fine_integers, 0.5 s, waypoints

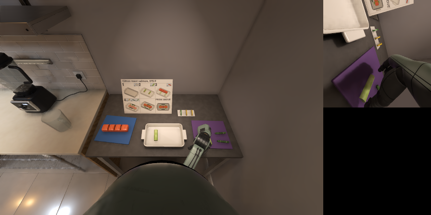R 509 -331 917, 4 -60 -80, 100 5 1, 72, tips 19 -5 149, 19 118 150, 8 53 89, -14 48 80. Base. Head 0 50. Camera 107 1 1724, 64 0 -77, 0 -100 0
50884,-33075,91719,18002,18787,-5918,7155,1928,-548,14858,1935,11772,15024,780,5263,8927,-1374,4824,7977,0,0,0,13,8743

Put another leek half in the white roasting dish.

51188,-35545,88561,18008,18781,-5895,7035,1932,-523,14912,1927,11796,14997,780,5263,9027,-1374,4826,8028,9,0,-10,36,8738
